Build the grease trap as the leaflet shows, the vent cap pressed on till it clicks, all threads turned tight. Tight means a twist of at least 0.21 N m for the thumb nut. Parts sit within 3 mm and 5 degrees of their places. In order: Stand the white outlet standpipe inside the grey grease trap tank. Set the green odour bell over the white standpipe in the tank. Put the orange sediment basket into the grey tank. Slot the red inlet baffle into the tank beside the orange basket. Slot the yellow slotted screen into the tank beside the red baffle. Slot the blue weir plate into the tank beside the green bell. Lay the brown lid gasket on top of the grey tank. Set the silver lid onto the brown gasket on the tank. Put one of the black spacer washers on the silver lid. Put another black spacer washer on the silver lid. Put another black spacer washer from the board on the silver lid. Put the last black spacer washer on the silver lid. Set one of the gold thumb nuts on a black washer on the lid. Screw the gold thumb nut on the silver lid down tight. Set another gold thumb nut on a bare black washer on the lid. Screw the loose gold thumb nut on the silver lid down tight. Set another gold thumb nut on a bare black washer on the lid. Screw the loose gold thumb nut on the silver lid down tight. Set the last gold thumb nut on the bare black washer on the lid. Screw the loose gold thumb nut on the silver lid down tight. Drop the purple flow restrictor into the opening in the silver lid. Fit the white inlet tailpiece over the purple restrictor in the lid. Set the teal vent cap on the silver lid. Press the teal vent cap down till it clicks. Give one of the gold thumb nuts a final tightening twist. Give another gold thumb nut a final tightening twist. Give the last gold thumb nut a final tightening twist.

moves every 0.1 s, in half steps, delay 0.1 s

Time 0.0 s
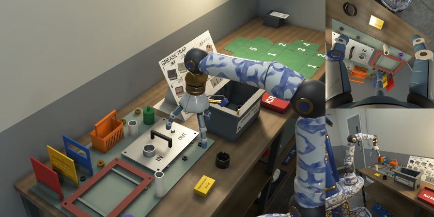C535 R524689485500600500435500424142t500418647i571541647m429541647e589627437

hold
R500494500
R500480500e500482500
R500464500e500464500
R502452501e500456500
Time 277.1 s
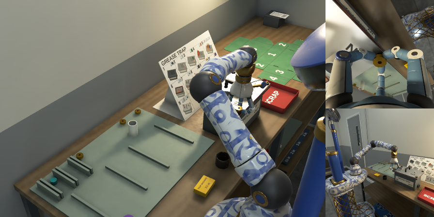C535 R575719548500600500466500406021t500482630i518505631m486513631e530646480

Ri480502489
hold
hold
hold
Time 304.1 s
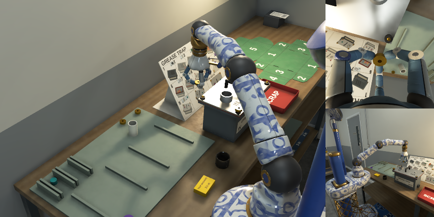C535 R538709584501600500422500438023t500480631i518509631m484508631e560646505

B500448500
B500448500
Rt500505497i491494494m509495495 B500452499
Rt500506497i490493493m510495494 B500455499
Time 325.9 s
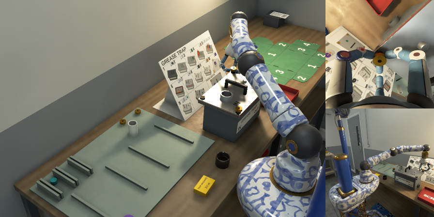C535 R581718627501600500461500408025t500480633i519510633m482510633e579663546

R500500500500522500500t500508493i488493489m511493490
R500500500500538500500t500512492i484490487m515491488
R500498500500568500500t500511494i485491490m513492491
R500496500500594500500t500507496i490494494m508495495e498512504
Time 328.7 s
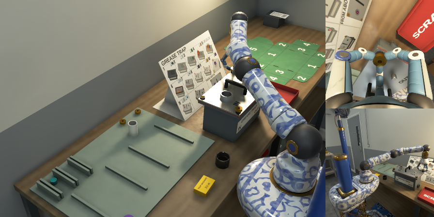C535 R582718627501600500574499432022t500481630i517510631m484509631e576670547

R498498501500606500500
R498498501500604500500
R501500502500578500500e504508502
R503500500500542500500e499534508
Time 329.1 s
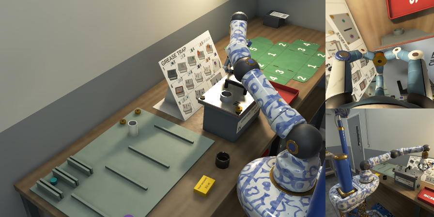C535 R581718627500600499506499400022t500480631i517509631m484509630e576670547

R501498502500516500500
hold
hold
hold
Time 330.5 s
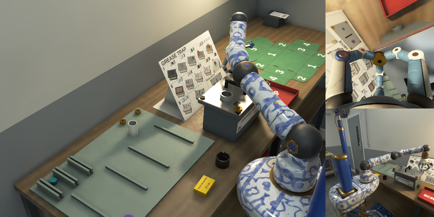C535 R581718627501600500494500400022t500480631i518509631m484509630e575675548

R503498500500496500500t500502499i497498498m503498499
R503498500500488500500t500499500i500500501m499500500
R501500502500474500500t500499500i501500500
R501500502500440500500t500498499i502500499m499501499
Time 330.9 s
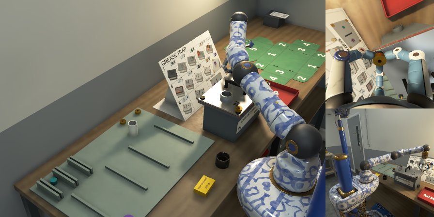C535 R582718627501600500501500400025t500479631i518510632m482509631e575675548

R500500500500406500500t500498499i502500499m499501499
R500500500500392500500t500496500i504501500m496503500e498502501
R500498500500388500500t500496501i504502501m496503501
R500500500500390500500t500497502i503502501m496503502
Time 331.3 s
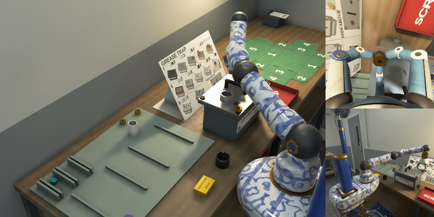C535 R582718627501600500564499423032t500475631i521511631m480511631e575674548

R499500498500388500500i501502501e497502500
R500498500500388500500
R500500500500388500500
R500500500500388500500e498500501
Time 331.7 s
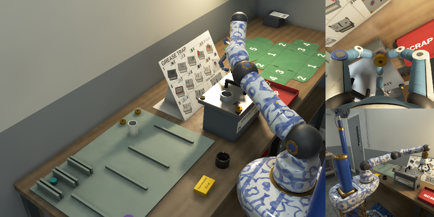C535 R582718627501600500600499496037t500473633i523513632m477513632e575674548

R499500498499388498500
R500500500499388498500
R500498500498388501500e504500499
R500498500498388501500
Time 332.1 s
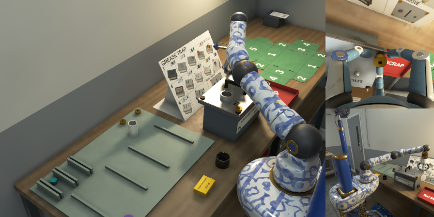C535 R582718627501600500570499571037t500473633i523513632m477513632e575674548

R500500500500388500500
R500500500500388500500e499500498
R499500498500388500500
R500500500499388498500e501504502
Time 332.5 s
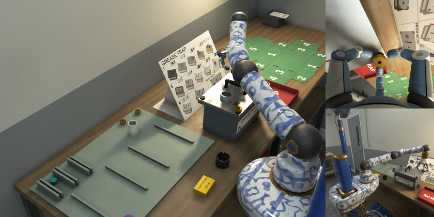C535 R581718627501600500493500600037t500473633i523513632m477513632e575673548

R500498500499390498500
R500500500498388501500
R500500500498388501500e504500502
R502500499500388500500
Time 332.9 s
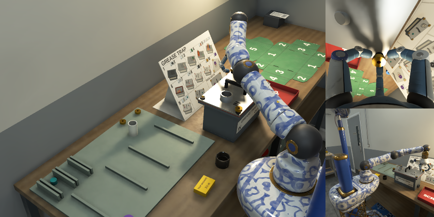C535 R581718627500600500422500562037t500473633i523513632m477513632e576673548

R500500500500388500500
R499498498500390500500e498502501
R500498500500388500500
R500500500500388500500
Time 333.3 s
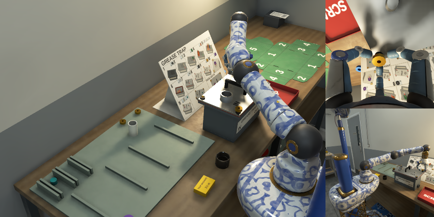C535 R581718627501600500401500483037t500473633i523513632m477513632e576673548

R500500500500396500500
R500500500500434500500
R500500500500476500500
hold
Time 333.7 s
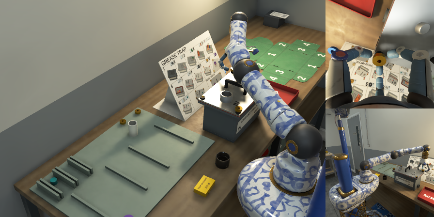C535 R581718627500600499428500430037t500473633i523513632m477513632e576673548

hold
R500498500502502499500t500504500i498499500m502499500
R500496500500504500500t500510500i493496500m507496500
R500498500500506500500i492495500m508496500
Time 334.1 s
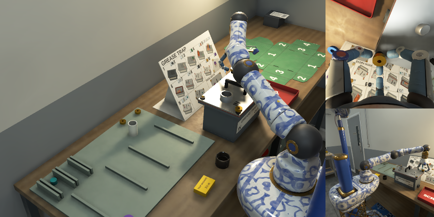C535 R581718627501600500428500430034t500475633i522513633m478513632e575672547

R501500502500512500500t500502498i496497497m504498497
R499500498500524500500t500505495i492495493m508495493
R500500500500538500500t500511491i485492487m514491488e500506500
R500498500500566500500t500512492i485492488
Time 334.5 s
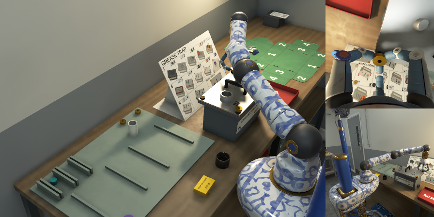C535 R581718627501600500419500441024t500479631i518510631m483510630e576672548

R502496499500594500500i485492489m512492491
R500496497500606500500t500510494i485492490m512493492e499502498
R500496497500608500500i486492490
R499496498500608500500
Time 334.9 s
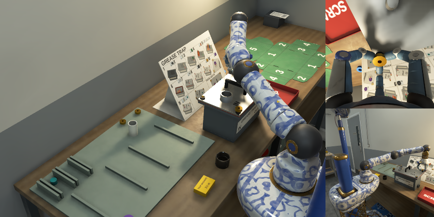C535 R582718627501600500400501506022t500480631i517510630m484509630e576673548

R499496498500608500500e500502500
R499496498500608500500
R498496497500608500500
R498496497502606499500e496502498
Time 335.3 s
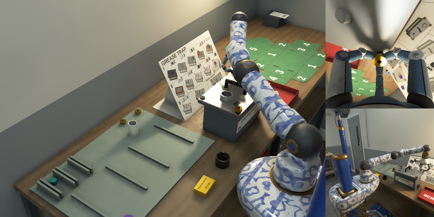C535 R582718627501600499436501576022t500480631i517510630m484509630e576674548

R498496497502608499500
R498496497501610502500
R497496500501608502500e501502502
R497496500500606500500
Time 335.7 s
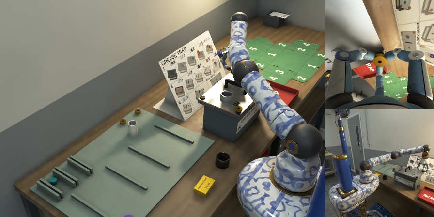C535 R582718627501600500511500599022t500481631i517510630m483509630e576674548

R497496500502608499500
R497496500502610499500
R497496500500608500500e503502500
R497496500501608502500
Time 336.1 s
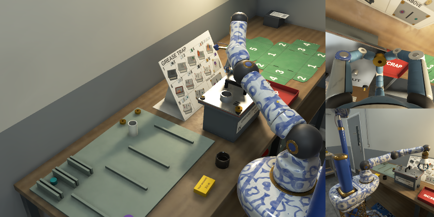C535 R582718627501600499580500561022t500481631i517510630m483509630e576674548

R497496500503608500500
R497496500502608499500e500502503
R498496501500610500500
R498496501500610500500
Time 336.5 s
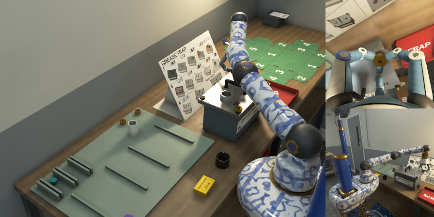C535 R582718627501600499599499484022t500481631i517510630m483509630e575674548

R498496501502608499500
R498496501502606499500e500502503
R500496500502610499500
R501496502500608500500i486490490m513493491
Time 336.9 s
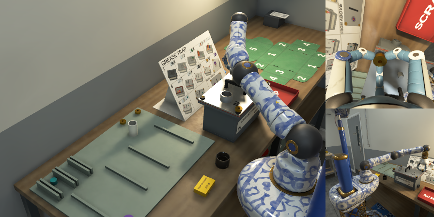C535 R582718627501600500556499417022t500481631i517510631m484509630e575674548

R501496502500606500500
R502496499500580500500e500510500
R502496499502536499500
hold
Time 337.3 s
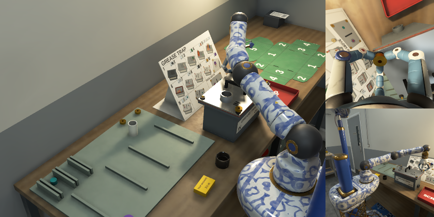C535 R581718627501600500495500400022t500481631i518509631m484509630e575675548

hold
Rt500507495i489493492m510494493
R502496499500496500500t500503499i496497498m504498498
R502496499500488500500t500499500i500500501m500500501
R502498499500476500500t500499500i501500500m499501500
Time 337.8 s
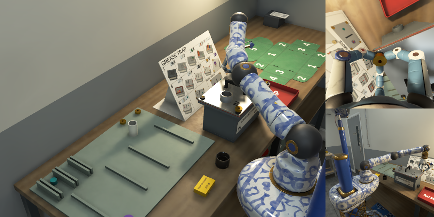C535 R581718627501600500495500400023t500480631i518509631m484510630e575676548

R502498499498444501500t500499499i501501499m499501499
R502500499498414501500t500498499i502501499m499501499
R501500502500400500500t500495500i504502500m497502500e500504500
R498500501500396500500t500495501i504502501m495503501
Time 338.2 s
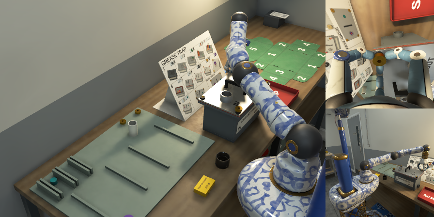C535 R582718627501600500534499406028t500478631i519511631m482511631e575675548

R500500500500398500500
R502498499500398500500t500499501m497501502e498502497
R499500498500398500500
R500500500500396500500
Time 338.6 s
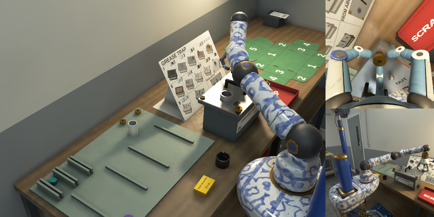C535 R582718627501600500589499455037t500473632i523513632m477513632e575675548

R500498500500398500500e501500504
R499500498500398500500
R500502500499398498500
R500498500500398500500i500501501e503502505
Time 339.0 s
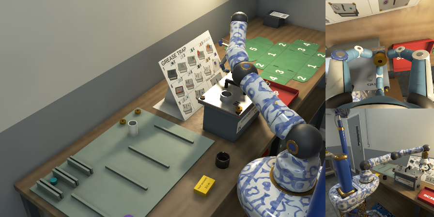C535 R582718627501600500595499531037t500473633i523513632m476513633e575675548

R502498499500398500500
R500500500500398500500
R500500500500398500500
R500498500499396498500e504502502
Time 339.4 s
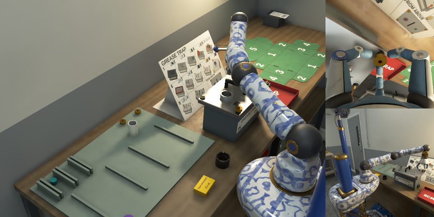C535 R582718627501600500547499588038t500473633i523514633m476513633e575675548

R499500498499398498500
R500500500497398500500
R500498500498396501500
R502500499500398500500e497504502
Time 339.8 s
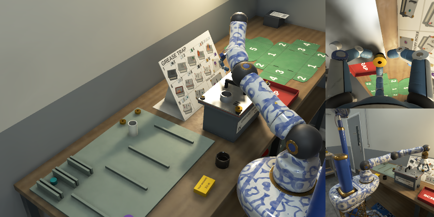C535 R581718627501600500472501596038t500473633i523514633m476513633e575675548

R499500498500398500500
R498500501500396500500
R501498502500398500500
R502500499500406500500e498504501
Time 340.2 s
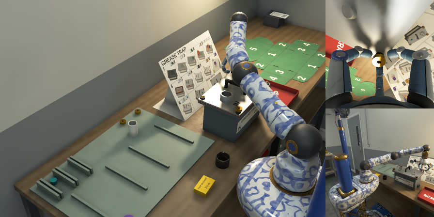C535 R581718627500600500413500549038t500473633i523514633m476513633e575675548

R499500498500440500500
hold
hold
hold
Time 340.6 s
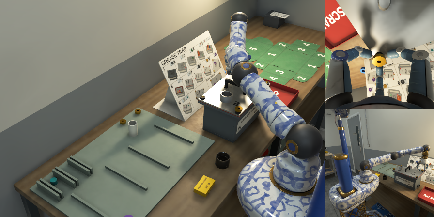C535 R582718627501600500400501506038t500473633i523514633m476513633e575675548

R501500502t500506500i495497500m505497500
R501500504500502500500t500511500i490494500m510495500
R501500504500506500500t500502499i497498498m503499498
R500500500500512500500t500504496i493495494m508496494
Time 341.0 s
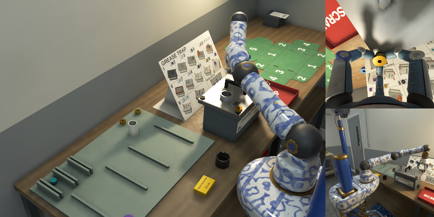C535 R582718627501600500400501507025t500479633i518511634m482510633e576675548

R500500500500524500500t500509493i486492489m513493490
R500498500500538500500t500513492i483490487m516491489
R500496500500566500500t500508496i488494492m509494494
R500496500500592500500t500507497i489494494m507495496e503502500
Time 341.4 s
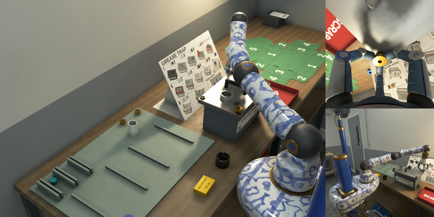C535 R582719627501600500405501530022t500480631i518510631m485509630e576675549

R499496498500602500500t500508496i488494493m508495495
R499498498500606500500t500509494i486493490m511494493
R500498500500606500500t500511493i485492489m513493491
R500498500500606500500i484491488m514493490e503504500
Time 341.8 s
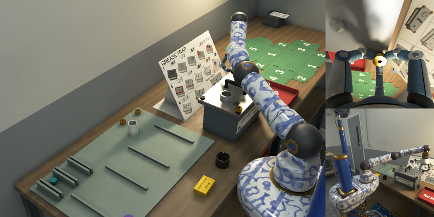C535 R582718627501600500452501588022t500480631i517510631m484508631e576675549

R498498501502606499500
R497498500502606499500
R497498500501606502500
R498498501501606502500e502502503
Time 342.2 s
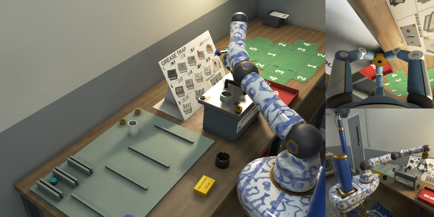C535 R582719627501600500529500596022t500480631i517509631m484508630e576675548

R498496501500606500500
R498498501500604500500
R497498502500606500500
R497498502502606499500e501502502
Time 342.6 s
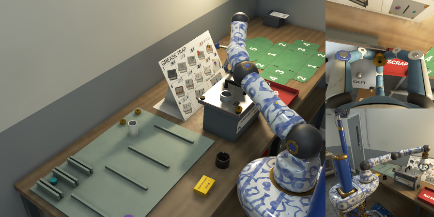C535 R582719627500600500589500546022t500480631i517509631m484509631e576675548

R498498504502606499500
R500498503500602500500m512490491
R501496502500578500500
R500496500500552500500i483499490m510484490
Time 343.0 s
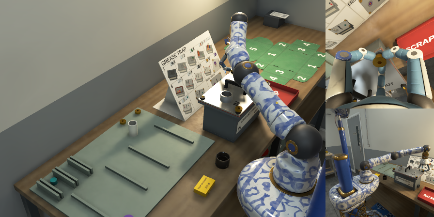C535 R582719627500600500596499474022t500481630i518504630m486514631e576675548

R500498500500540500500e499504498
R500500500500488500500i482501490m509482490
hold
hold
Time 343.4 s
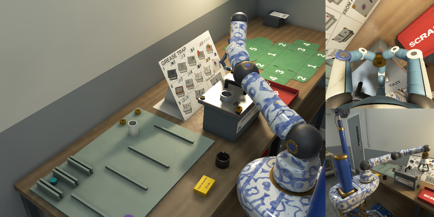C535 R582719627500600500594499466021t500481630i517505630m485513631e576675549

Ri483500490m511483489
hold
R499498498500506500500i483501490m510482489
R499498498500518500500
R499498498502528499500
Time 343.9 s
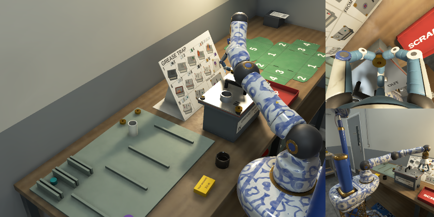C535 R582719627500600499594499466021t500481630i517505630m485513631e577675549

R499498498502534499500i482502490m510481489
R499498498500534500500
R499498498500534500500i482503490m510480488
R499498498500530500500
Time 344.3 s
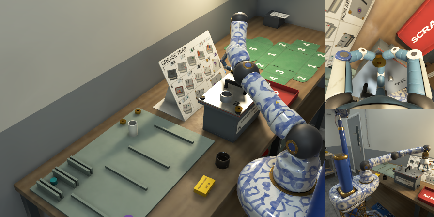C535 R582719627501600499585499447021t500481630i517505630m485513631e577675549

R499498498500518500500i481504490m509479489
hold
hold
hold
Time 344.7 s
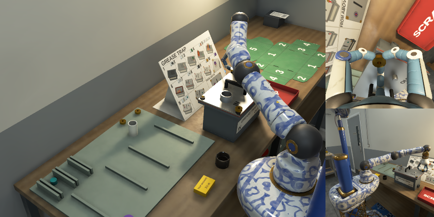C535 R582719627500600499577499436021t500481630i516506631m484512631e577675549

Ri482504490m510480488
hold
R499498498500500500500
hold
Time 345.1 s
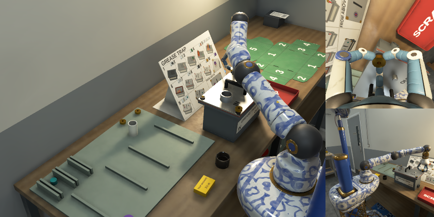C535 R582719627500600499577499436022t500481630i515508631m481510631e577675549

hold
hold
Rt500507496i488501494m511489491
R496498498502500499500t500502499i497500499m504496498
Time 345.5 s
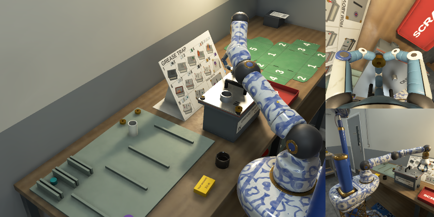C535 R582719628500600499578499437022t500481630i514509630m480508631e578675549

R496498498502492499500t500499500i501500500m501500500
R496500498502480499500t500499500m499500500
R496500498500456500500t500498500i501501500m499500500
R499500498500440500500t500498499i501501499m498501499
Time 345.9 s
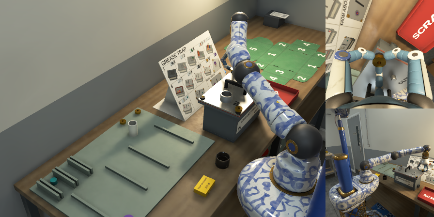C535 R582719627501600499582499443025t500479631i517509631m480510632e577674549

R500500500500456500500t500495501i505503500m496503500
Rt500495501i506503500m497503500
Ri506503501m499502501
Rt500499501i503501501m500502501
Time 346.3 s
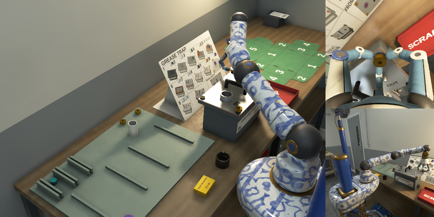C535 R582719627501600499595499469034t500475631i521512631m476511632e577674548

R500496500i501500501
R500484500
R500472500
R502470499
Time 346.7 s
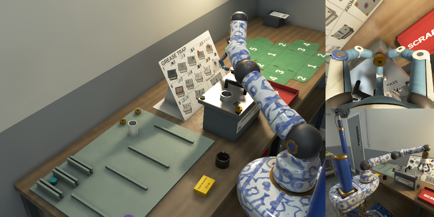C535 R582717627501600499595499469038t500474632i523513632m476513633e577673549

R502476499
R499486498
hold
hold
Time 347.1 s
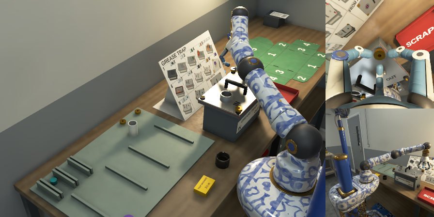C535 R582712627501600499595499469037t500474632i523513633m476513633e580671549

hold
R500476500
R502452496
R508448473
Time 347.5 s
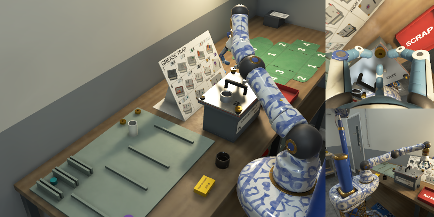C535 R582709627501600499595499469037t500474632i523513633m476513633e581670549

R509460447
R510480427e401466432
R515494416e410454424
R515502414499500498500e431448422
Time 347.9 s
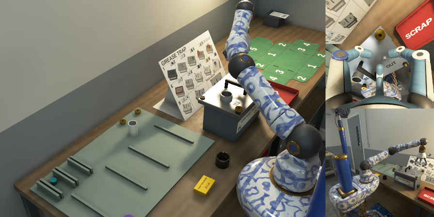C535 R584702615500600500595500469037t500474632i523513633m476513633e569663541

R515502414e444456427
R517502413
R518502414
R515502416
